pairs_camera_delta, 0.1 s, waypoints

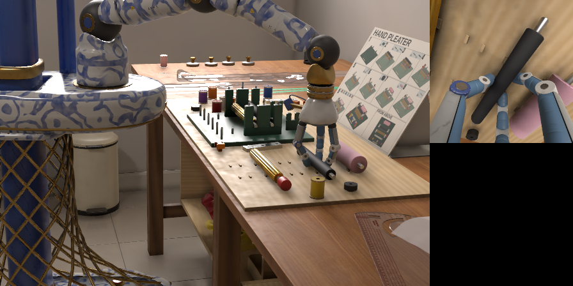R 235 38 1659, -2 96 29, 97 -5 24, 33, tips 0 -20 149, 22 15 149, -21 15 149. Base. Camera 1338, 2 -96 -29

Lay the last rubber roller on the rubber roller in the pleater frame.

position x=+1 y=-7 z=-2 rotation rx=-0.1 ry=+0.0 rz=-0.1 grip=-14 thumb thumb_x=+0 thumb_y=+17 thumb_z=-7 index index_x=-6 index_y=-7 index_z=-2 middle middle_x=+7 middle_y=-8 middle_z=-2 | base forward=+0 left=+0 turn_left=+0.0
